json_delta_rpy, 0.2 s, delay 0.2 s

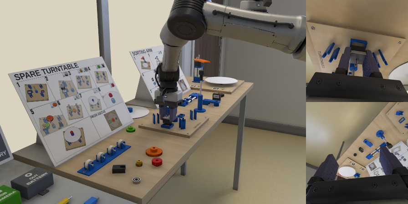R 532 101 1175, 0 0 -100, 0 100 0, 94. L 492 488 853, 0 0 -100, 77 64 0, 29. Base. Camera -443 905 1217, 90 -34 -29, -36 -93 -1

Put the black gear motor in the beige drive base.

{"left": {"position": {"x": 0.5, "y": 0.1, "z": -5.4}, "grip": 0.17}}
